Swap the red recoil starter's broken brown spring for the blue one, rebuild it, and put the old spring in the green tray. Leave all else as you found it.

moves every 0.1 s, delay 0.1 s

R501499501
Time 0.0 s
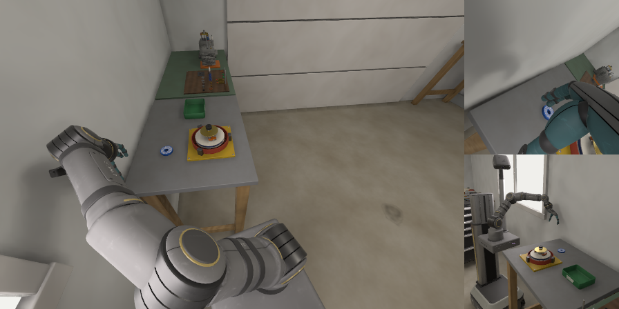C549 R414605330500600500465500594081t513490603i518589604m503590605e486563257

B500498502
B501494507
B502488515
B502482523
B503476530
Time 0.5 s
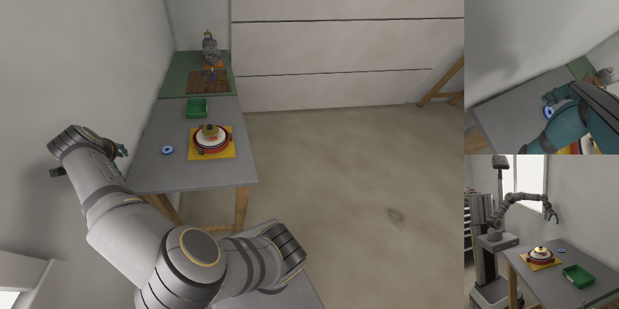C549 R414604330500600500465500594081t513490603i518589604m503590605e487563257

B504470537
R501500501 B506465544
R501500501 B507460550
B507455556
B508450561
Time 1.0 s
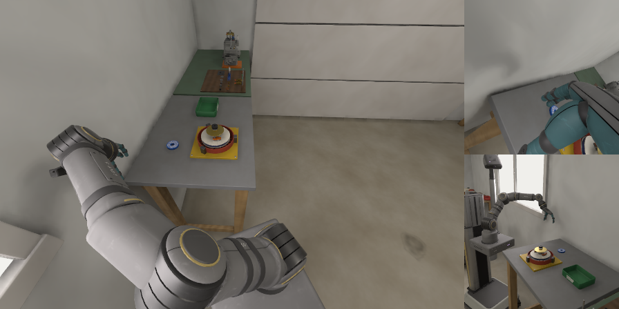C549 R414605330500600500465500594081t513490603i518589604m503590605e487563257

B509447566
B510443571
B511440575
B512438578
B512436581
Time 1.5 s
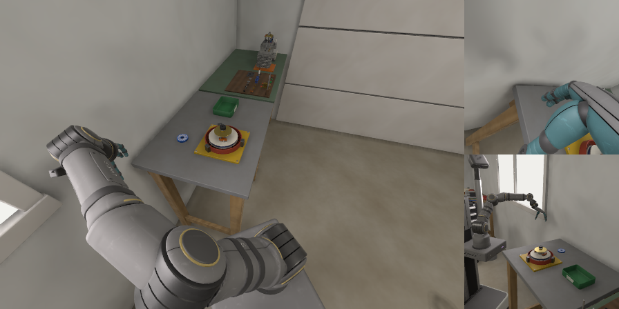C549 R414604330500600500465500594081t513490603i518589604m503590605e486563257

B513434583
B513433584
B513433584
B513433584
B513434583
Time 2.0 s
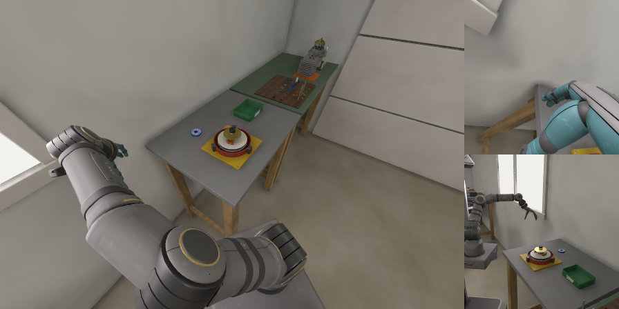C549 R414604330500600500465500594081t513490603i518589604m503590605e486563257

B512435582
B512437580
B511439577
B510441573
B510445569
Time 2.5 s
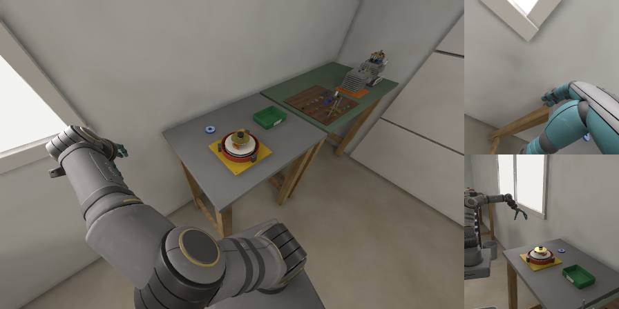C549 R413604330500600500465500594081t513490603i518589604m503590605e486563257

B509449564
B508453559
B507457553
B506462547
B505468541
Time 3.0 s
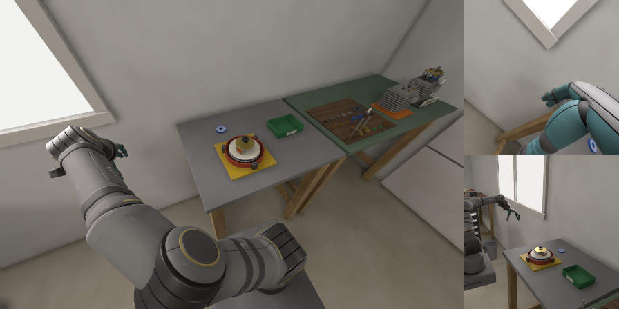C549 R413604330500600500465500594081t513490603i518589604m503590605e486563256

B504473534
B503479527
B502485519
B501491511
hold
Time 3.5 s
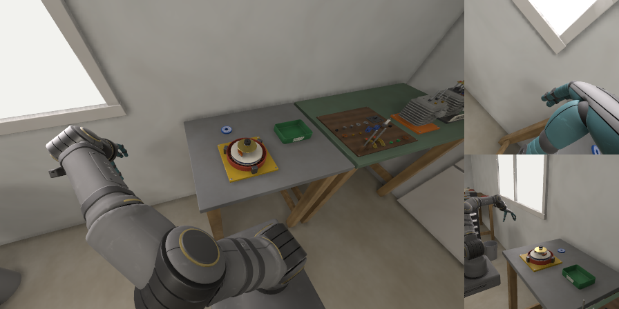C549 R413604330500600500465500594081t513490603i518589604m503590605e486563256

hold
hold
hold
hold
R502497501500501501500
R503489500499503503500
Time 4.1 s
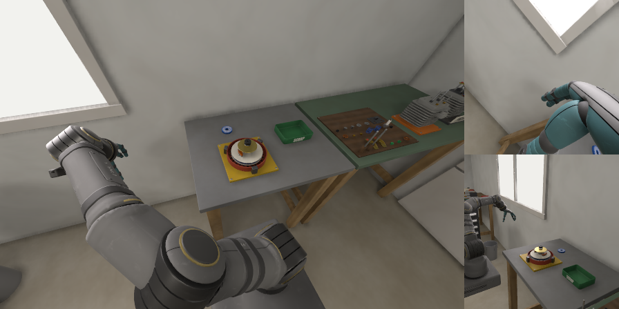C549 R414605330500600500465500594081t513490603i518589604m503590605e486563256

R507475500498508507500
R514458499496513513500
R524441501493520519500e527480501
R535429503489527524500e536475504
R548423509484534528500e543473509
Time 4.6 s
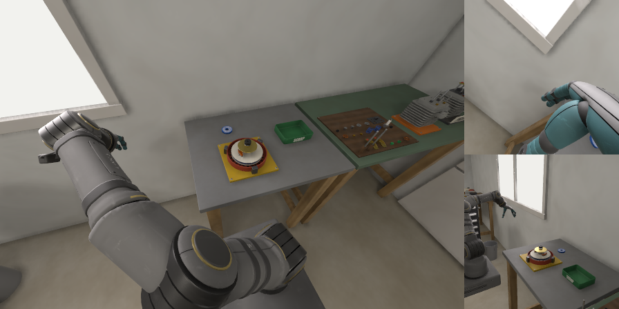C549 R418590329484599496481501598081t513490603i518589604m503590605e494557256

R562424516478540531500e547473515
R575432525472545533500e551475522
R585446535466550531500e552478531
R591465544462553528500e550483540
R593488552459555521500e545488548
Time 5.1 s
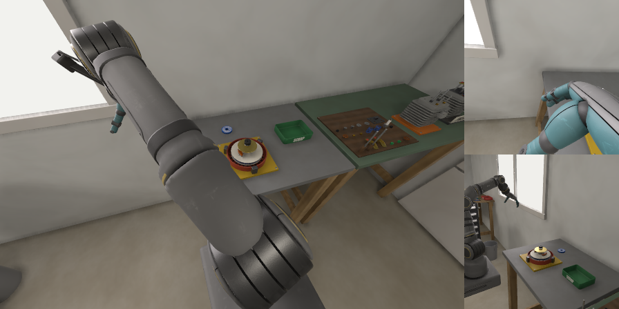C549 R444560337437577489533539586081t513490603i518589604m503590605e515547266

R593512559458555513500
R592537563459555503500e529502561
R589559563460553493500e520509564
R583576557463550483500e509516565
R576586547466547474500e499521563
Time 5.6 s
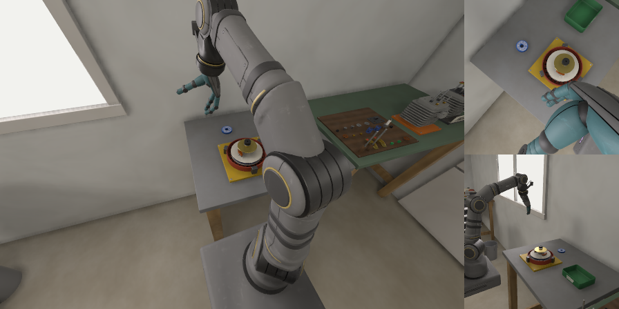C549 R481569362426567505567574509081t513490603i518589604m503590605e526548290

R569585535470543467500e491525558
R561577523475538463500e484526550
R552564514480532462500e480526542
R543550507485526463500e479525533
R534536503489521467500e481522526
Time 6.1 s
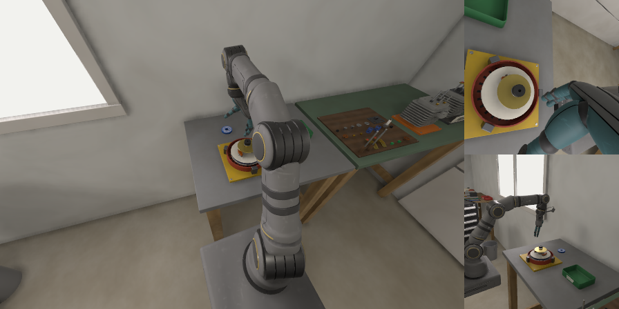C549 R509602374468595505578529444081t513490603i518589604m503590605e521559310

R525525501493515473500e484518518
R516515500496510481500e488512512
R509508500498505489500
hold
hold
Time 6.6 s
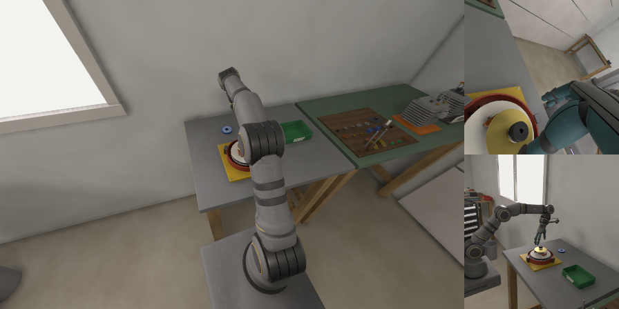C549 R518611374499600500571500429081t513490603i518589604m503590605e516564315

hold
R500500500
R497503500t500506501i500494501m500494500
R495507500t500511501i500489501m500488500
R495512500t500511501i500488501m500488500
R498514500t500512500i500489500m500488500
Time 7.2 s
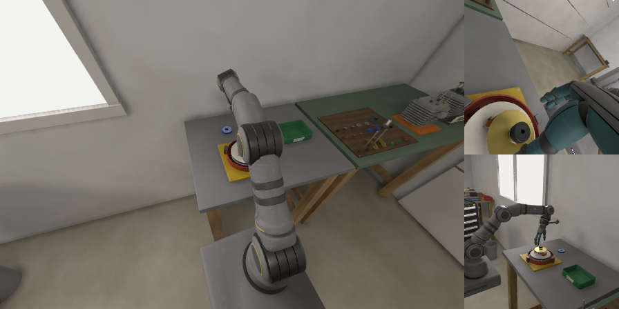C549 R518613374500600500570500429071t513497605i518580606m503581605e516564315

R499515500t500511500i500489500m500488500
R500515500t500512500i500489500m500488500
R500515501t500507500i500493500m500492500
R500514501t501514498i500493499m500496499
R501510500t500500499i500498500m500498500
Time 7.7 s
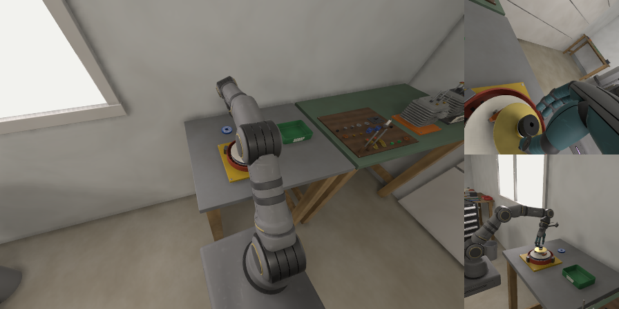C549 R517619374500600500570500429041t513512605i518565606m504565605e515564316

R501505500t500503500i500497500m500497500
Rt501516497i500487498m500493499
Rt500500501i500499500m500498500
Rt500509498i500493498m500496499
Rt499495501i500505501m500502501
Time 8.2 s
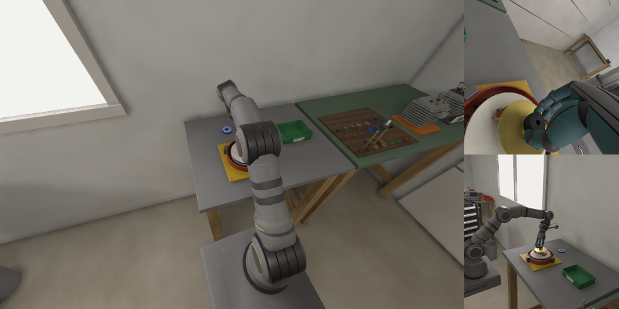C549 R517621374500600500570500429027t513520604i518558605m504560605e515565316

Rt499495501
Rt500497501i500503501m500499501
R500499500500499500500m500495500
R500500500500498500500t500501500i500499500
R500500500500496500500m500494500
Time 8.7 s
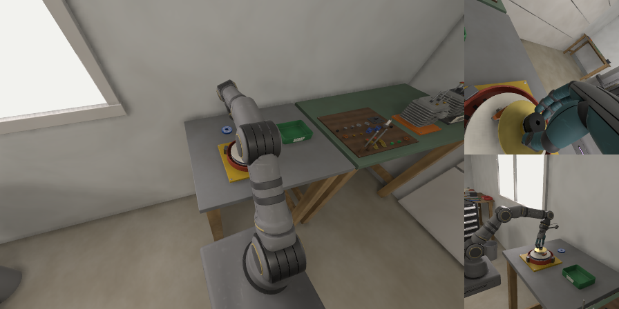C549 R517621374500600500571500429030t513517605i518561606m504558605e515564316

R500500500500494500500m500495500
R500499500500490500500m500495500
R500499500500484500500t500508499i500495499m500498499
R500499501500471500500t502520495i500487497m500495497
R500500501500459500500t503529489i499481494m500491495
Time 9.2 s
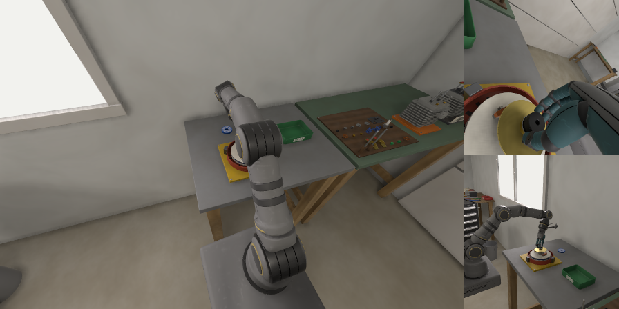C549 R517621374500600500580500440023t513520605i518558605m503554606e515562313

R501499500500451500500t502522492i499487496m500492496
R501499500500448500500t501521493m501491497
R501499500500447500500t500520493i500487496
R500499500500447500500t500522493i500486496m501491497
R500499500500447500500t499521493i500487496
